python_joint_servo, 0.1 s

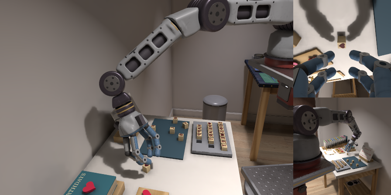R joints -21 81 44 27 73 139, 806 348 65, -37 32 -87, -65 -76 0, 27, tips 18 -21 146, 18 22 147, -18 20 146, -18 -20 146. Torso joints 553. Base. Camera 800 862 491, 0 -92 -40, -100 3 -6
arm.servo_j([-0.359, 1.409, 0.760, 0.471, 1.272, 2.430])
arm.gripper.move(0.027)
arm.move_thumb(0.018, -0.021, 0.146)
arm.move_index(0.018, 0.022, 0.147)
arm.move_middle(-0.018, 0.020, 0.146)
arm.move_ring(-0.018, -0.020, 0.146)
torso.move(0.553)
base.move(0.000, 0.000, 0.000)

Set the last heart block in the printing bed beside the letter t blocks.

arm.servo_j([-0.360, 1.414, 0.760, 0.472, 1.266, 2.426])
arm.move_middle(-0.018, 0.021, 0.146)
arm.move_ring(-0.018, -0.021, 0.146)
